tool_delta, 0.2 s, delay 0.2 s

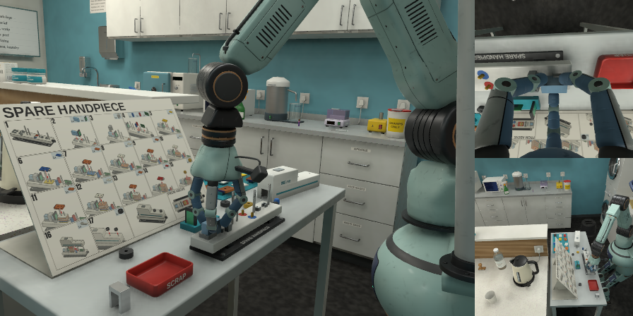R -31 267 651, -2 100 5, -92 0 -40, 25, tips 0 -20 145, 17 8 144, -21 12 147. Base. Camera 327, 1 22 98, 100 -4 0

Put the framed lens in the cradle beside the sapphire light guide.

R493499466500500502499t500501502i500502503m505497500
